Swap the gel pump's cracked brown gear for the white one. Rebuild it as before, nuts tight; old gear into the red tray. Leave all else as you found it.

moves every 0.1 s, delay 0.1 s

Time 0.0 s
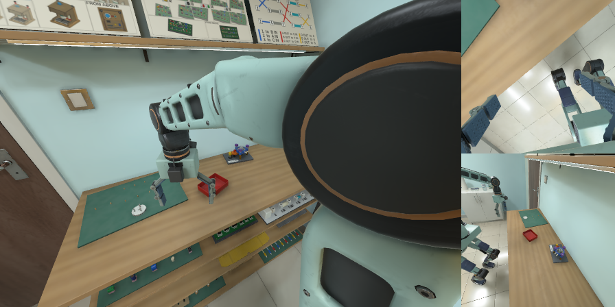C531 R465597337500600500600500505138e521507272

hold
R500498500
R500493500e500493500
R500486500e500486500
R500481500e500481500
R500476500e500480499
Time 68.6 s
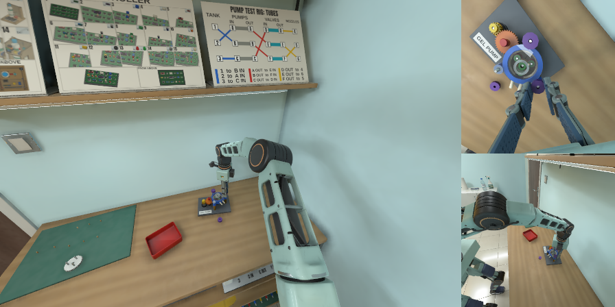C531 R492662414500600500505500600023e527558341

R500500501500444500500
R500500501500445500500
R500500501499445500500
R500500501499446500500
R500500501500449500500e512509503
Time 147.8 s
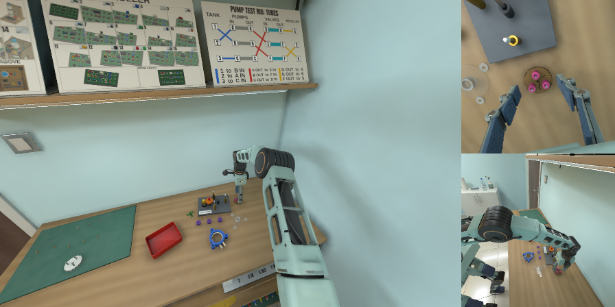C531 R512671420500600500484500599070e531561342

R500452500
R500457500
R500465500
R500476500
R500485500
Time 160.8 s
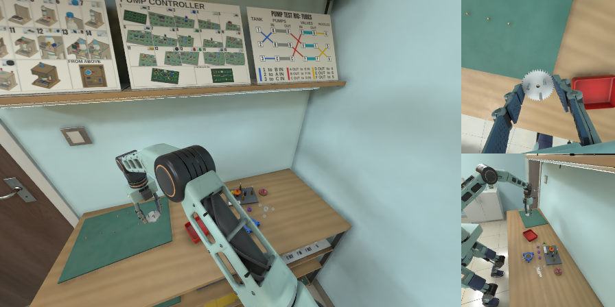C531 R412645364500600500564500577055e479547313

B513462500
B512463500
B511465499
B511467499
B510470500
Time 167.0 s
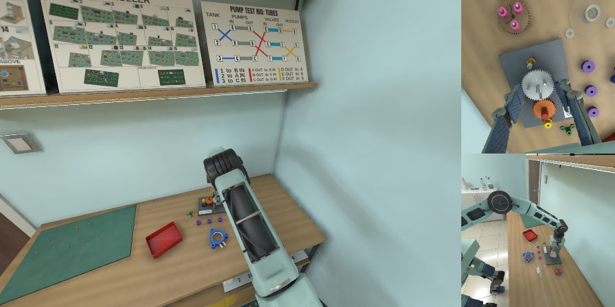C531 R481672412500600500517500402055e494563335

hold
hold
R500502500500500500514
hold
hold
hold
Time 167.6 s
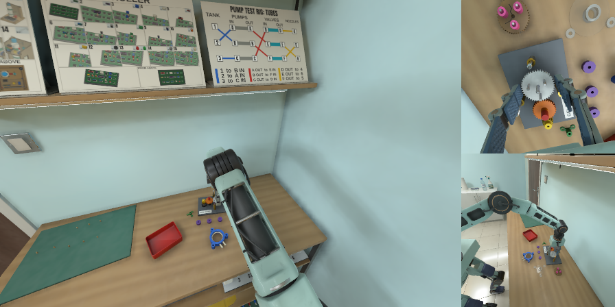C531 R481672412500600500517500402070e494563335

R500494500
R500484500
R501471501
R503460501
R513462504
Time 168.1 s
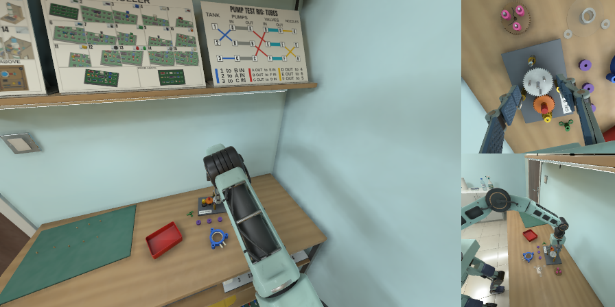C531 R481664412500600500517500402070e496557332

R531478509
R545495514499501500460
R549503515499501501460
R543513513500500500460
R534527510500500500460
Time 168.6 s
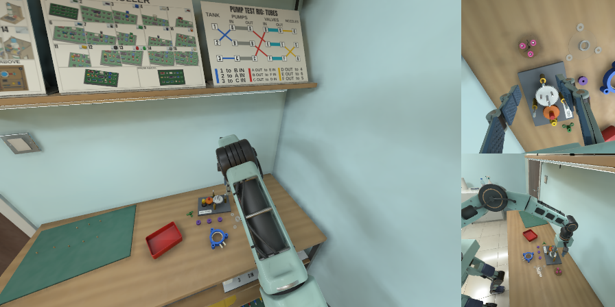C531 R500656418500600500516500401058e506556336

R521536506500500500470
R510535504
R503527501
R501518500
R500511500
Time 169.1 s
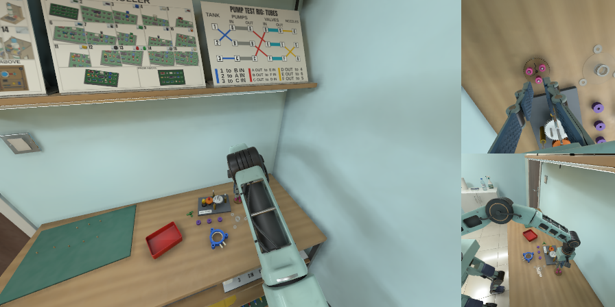C531 R508673420500600500517500401022e509565341

R500505500
hold
R500500500
hold
hold
hold
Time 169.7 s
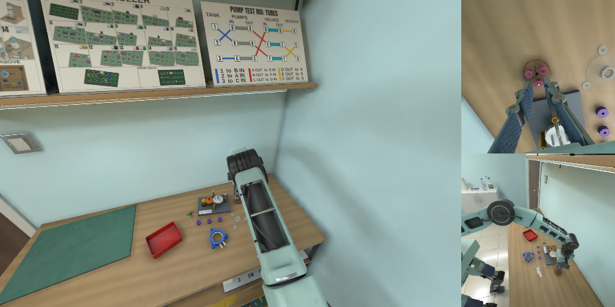C531 R508675420500600500517500401022e509566341

R499507499
R498514499
R498515499
R499509500
R499504500
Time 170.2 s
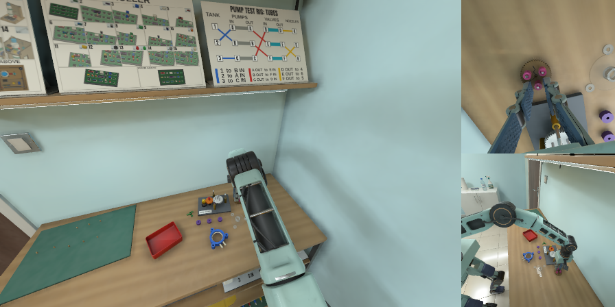C531 R508680420500600500517500401022e509569342

hold
hold
R501500500500500500478
hold
hold
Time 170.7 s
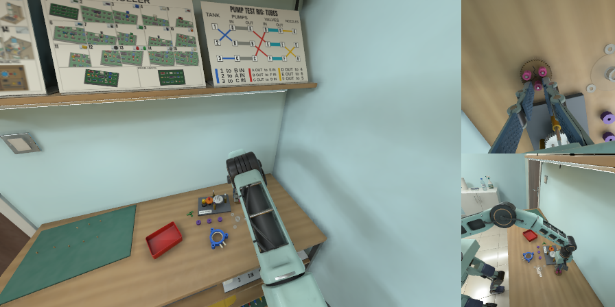C531 R508680420500600500517500401013e509569342

hold
hold
hold
hold
hold
R500491500
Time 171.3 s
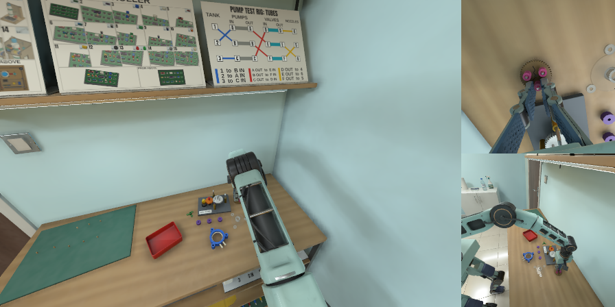C531 R508680420500600500517500401013e509569342

R499480500
R496467499
R492460497
R483458495
R474462492500499500500
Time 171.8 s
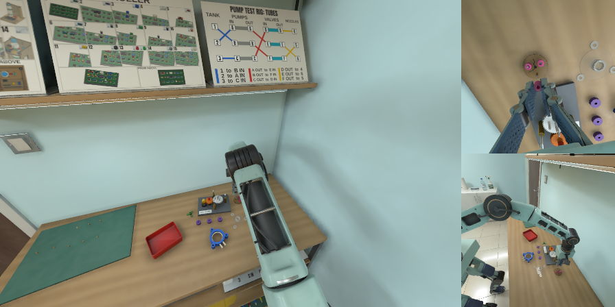C531 R504663419499600500517500401013e507559338

R464475490499498499500
R457487488499498499500
R454497487500498500500
R458501487500498501500
R470509491500498501500
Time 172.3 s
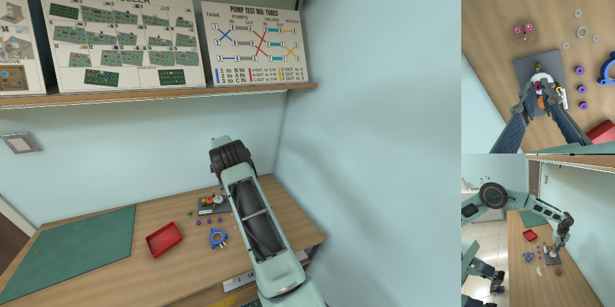C531 R482656413500600500520500402013e497555332

R482517495
R492518498
R497513499
R499507500
R500503500
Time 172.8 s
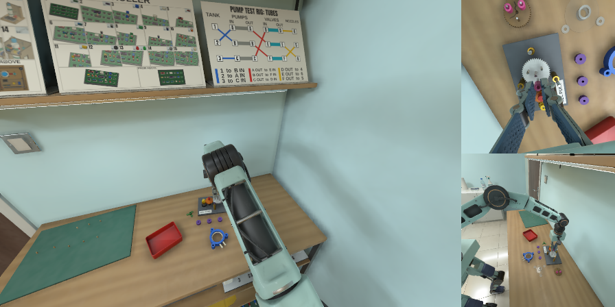C531 R477663411500600500521500402013e494558332

hold
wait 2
R500501500
R500503500
R500504500
R500504500
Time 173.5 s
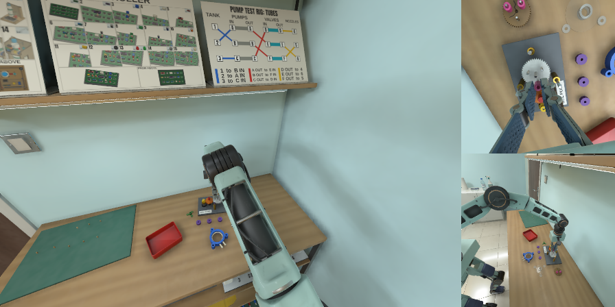C531 R477664411500600500521500402013e494559333

R500504500
R500504500
hold
R500501500
hold
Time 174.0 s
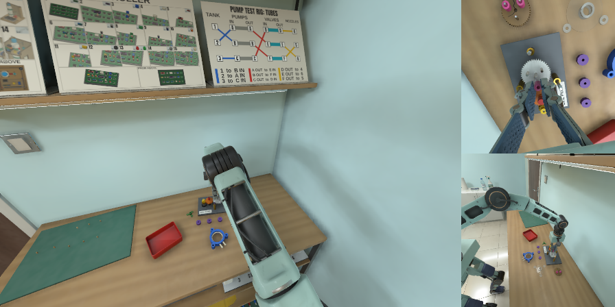C531 R477666411500600500521500402013e494559333

hold
R500505500
R500510500
R500510500
R500506500500500500510
R500503500500500500509
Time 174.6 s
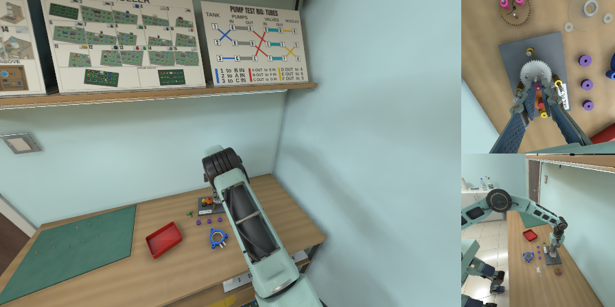C531 R477669411500600500521500402013e494561334

hold
hold
R500498500
R500489500
R501477500500499500500
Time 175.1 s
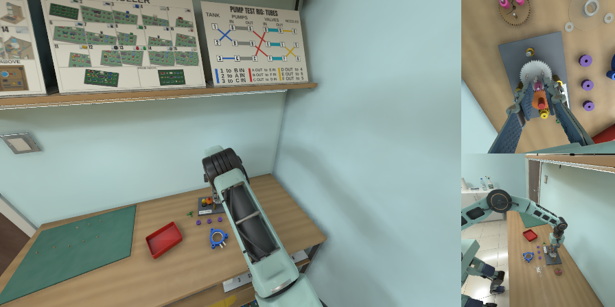C531 R477668411500600500521500402022e494560333

R507466502500494500500
R515463506500488500500
R531478512500476500500
R544498516499466499500
R550509519499461500500
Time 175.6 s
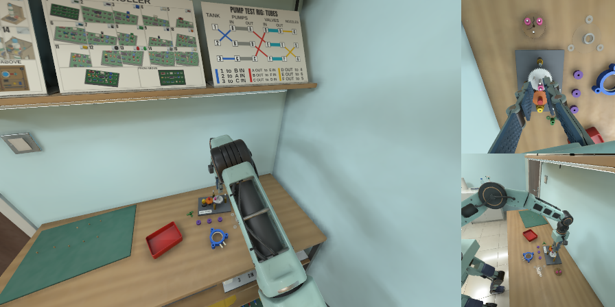C531 R489655416500600500553500415022e503555334

R549514518500461500500
R545520516500465500500
R539527515500469500500
R528531511500477500500
R516529506501486500500
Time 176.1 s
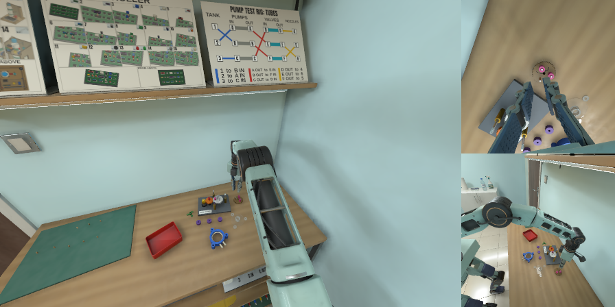C531 R511667424500600499592500460022e517565343

R506522502501494500500
R502514500
R501507501
R500503500
hold
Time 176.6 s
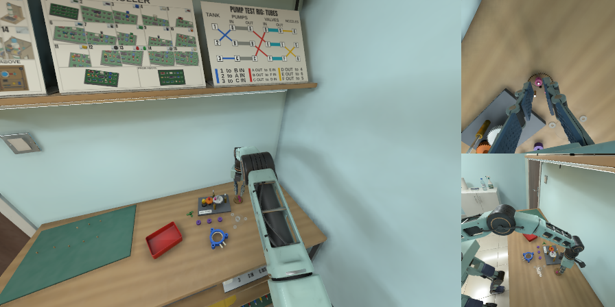C531 R513674425500600500594500465022e518569344

hold
hold
R500507500
R500514500
R500515500
R500509500
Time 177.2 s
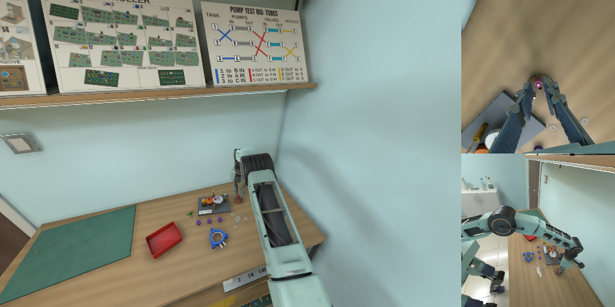C531 R513678424500600500594500465022e518572345

R500504500
hold
hold
R501500500500500500478
hold
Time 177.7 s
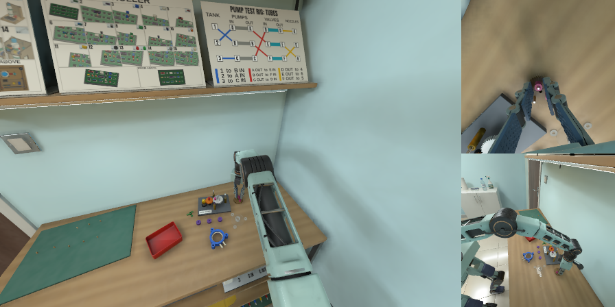C531 R513680424500600500594500465022e518572345

R500500500
hold
hold
hold
hold
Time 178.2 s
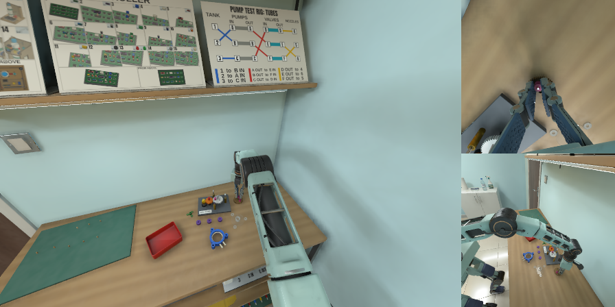C531 R513680424500600500594500465012e518572345

hold
R500491500
R499481500
R496469499500499500500
R490463497
R479463494500499500500
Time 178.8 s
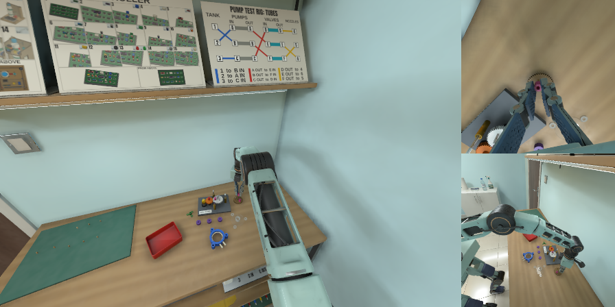C531 R512670424500600500594500465012e517565342

R468468491500498500500
R461475490
R458481489499498500500
R458490488499498500500
R461498489500498500500
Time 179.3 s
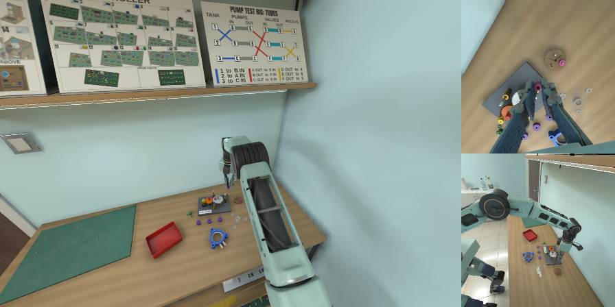C531 R493656419500600500595500468012e508557337

R471509492
R483517495500499500500
R493517498
R498512500
R500507500
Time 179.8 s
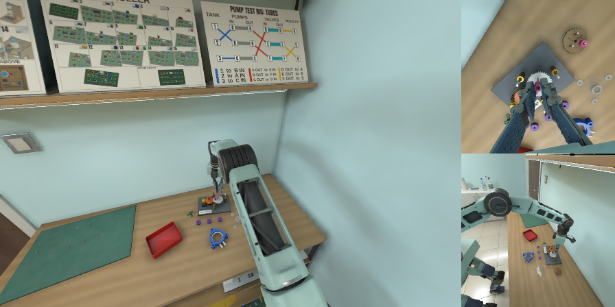C531 R482662416500600500595500470012e503560337

hold
hold
hold
R500502501
R501503500
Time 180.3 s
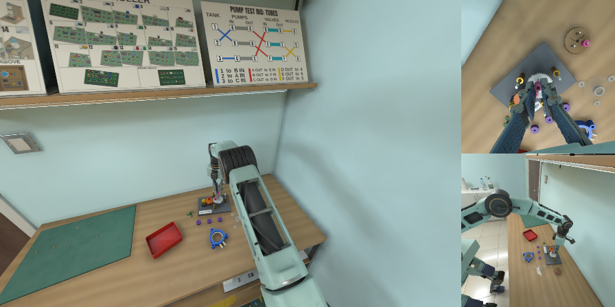C531 R482663416500600500595500470012e503560337

R501504500
R500504500
R500504500
R500504500
hold
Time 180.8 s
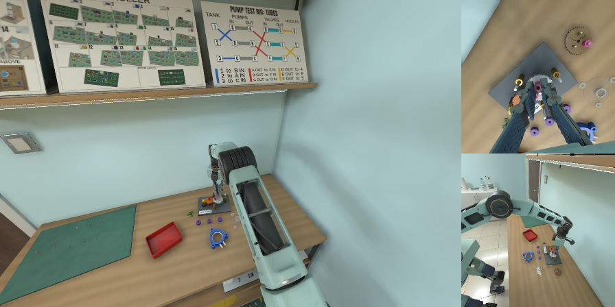C531 R482665416500600500595500470012e503561338

hold
R500500500
hold
R500501500
R500506500
R500510500
R500509500
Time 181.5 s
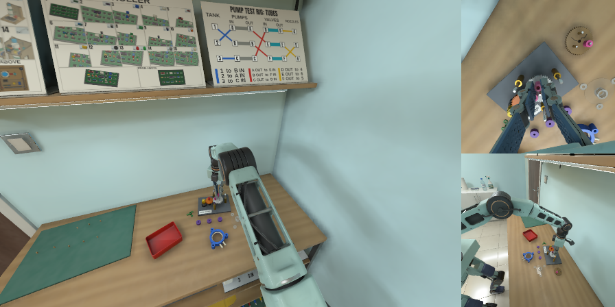C531 R482668416500600500595500470012e503563338

R500506500500500500510
hold
hold
hold
R500498500
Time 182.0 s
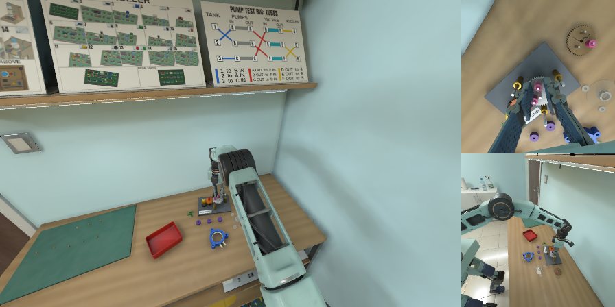C531 R482669416500600500595500470022e503564338

R500490500
R501480500500499500500
R504468500500496500500
R511464500500491500500
R526477502500477500500
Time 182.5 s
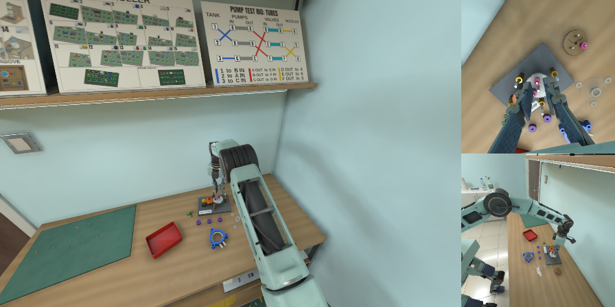C531 R485657416500600501597500477022e505556336

R541495502499464500500
R549510503499459500500
R546516503500460500500
R541523502500463500500
R535528502499468500500
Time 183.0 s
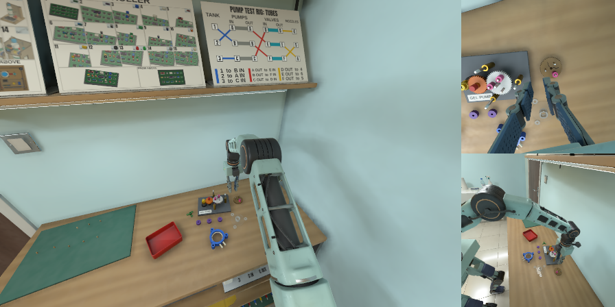C531 R508661418500600500589500545022e521555339

R524529501500479500500
R512526501500489500500
R504519500500495500500
R501513500
R500506500
